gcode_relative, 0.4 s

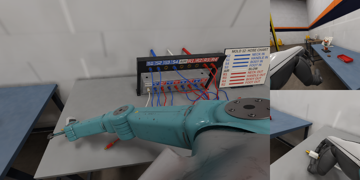R 629 12 819, 29 38 -88, 87 -48 8, 13, tips 17 27 107, 17 66 108, 7 43 74. L 394 475 1063, 67 -21 -71, -52 -81 -25, 17, tips 17 -25 106, 17 -70 107, 6 -44 74. Base. Head -42 42. Camera 105 -56 1449, 55 -50 -67, -67 -74 0

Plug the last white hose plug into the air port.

T1 G91 G1 X0.0 Y0.0 Z0.0 A0.0 B0.0 C0.0 S5.1
T1 M100 (index) 0.2 -0.4 0.2
T2 G91 G1 X0.0 Y0.0 Z0.0 A0.0 B0.0 C0.0 S16.6
